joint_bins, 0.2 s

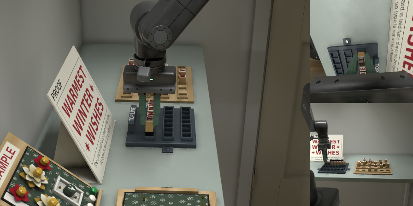R joints -14 48 91 0 41 -76, 547 56 61, 0 0 -100, 100 0 0, 17. Torso joints 485. Base. Camera 501 1077 597, 3 -90 -44, -100 -4 1

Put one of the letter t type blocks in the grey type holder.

128 132 128 128 124 128 23 128 128 128 128
